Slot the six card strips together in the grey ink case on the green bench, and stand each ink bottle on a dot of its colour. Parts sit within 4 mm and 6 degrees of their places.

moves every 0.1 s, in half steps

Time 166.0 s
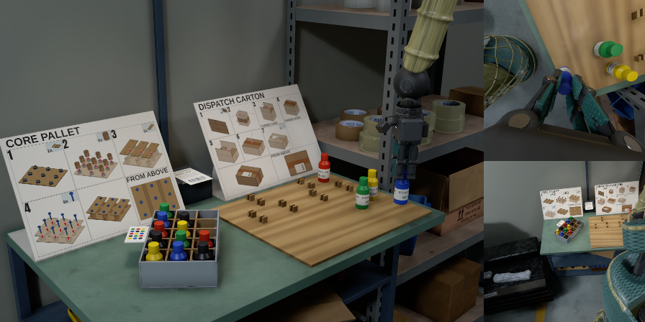C519 R601628604500600500498500600019e633457583

R400482461
R398486460
R398490460
R398492460
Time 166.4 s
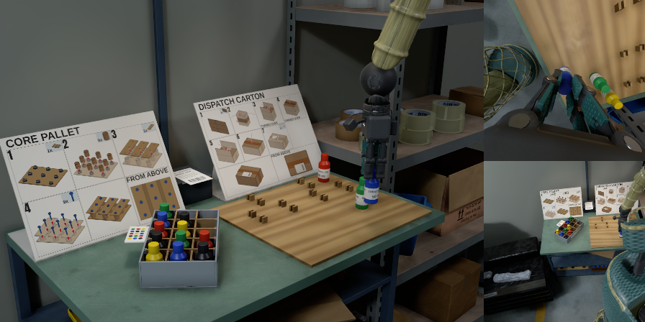C519 R579624596501600500499500600019e622457574

R398494460
R398494460
R399496461
R398496460
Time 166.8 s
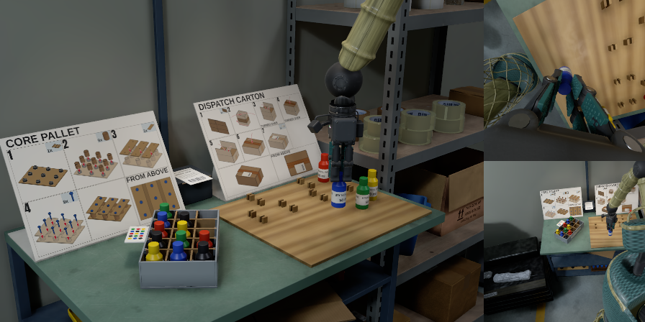C519 R557623588501600500499500600019e610461567

R398496460
R398494460
R398494460
R399496461
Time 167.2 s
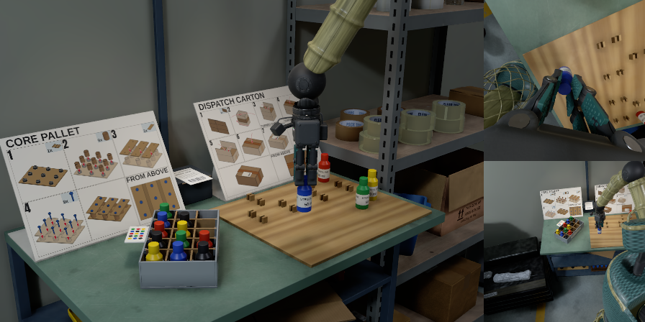C519 R534622579501600500499500600019e599466559

R399494461
R399494461
R399496461
R399496461
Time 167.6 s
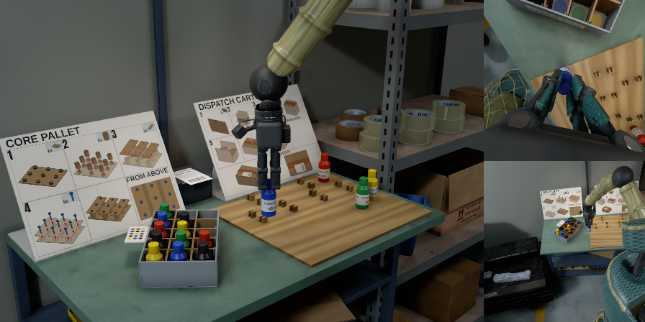C519 R512621571501600500499500600019e589474553

R399496461
R401498460
R401500460
R404502463
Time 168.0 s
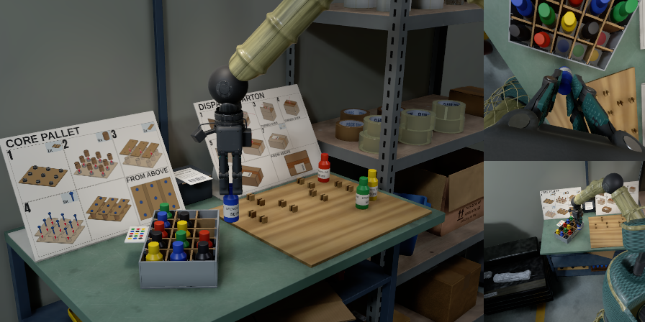C519 R490620562501600500499500600019e578484546

R424506470499500501500
R447508478
R474504490
hold
